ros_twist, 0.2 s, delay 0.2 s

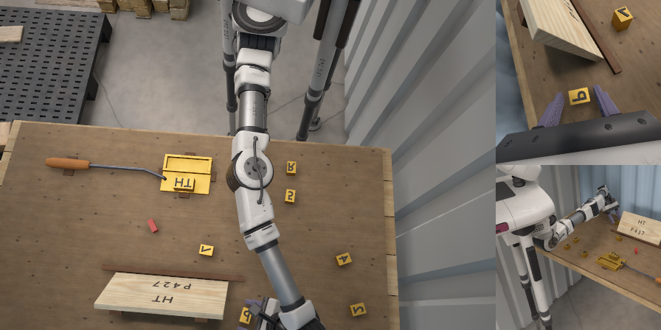R 846 262 824, 9 -59 -81, -99 -15 0, 56. Base. Camera 834 255 1878, -31 -15 -94, -44 90 0

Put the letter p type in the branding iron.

twist: {linear: {x: 0.000, y: 0.000, z: 0.000}, angular: {x: 0.00, y: 0.00, z: 0.00}}
gripper: {position: 0.016}
cmd_vel: {linear: {x: 0.000, y: 0.000}, angular: {z: 0.00}}
